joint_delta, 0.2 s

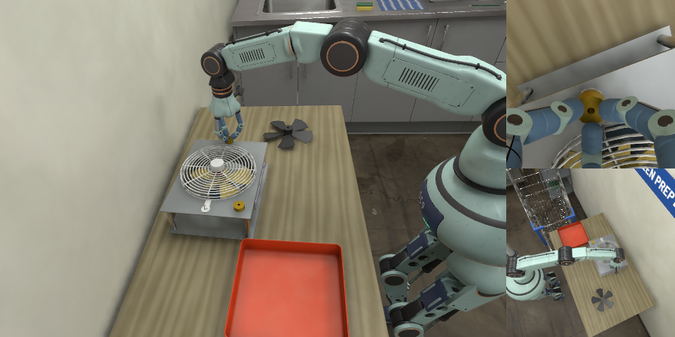R joints 18 63 39 2 72 -142, 655 -214 939, 1 0 -100, -55 83 0, 14, tips 0 -15 147, 13 9 146, -12 8 146. Torso joints 303. Base. Camera 449 660 1563, 11 -75 -65, -99 -9 -7

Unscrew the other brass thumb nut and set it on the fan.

R500505495500500281504t500500500i503499502m496502502 B500500500
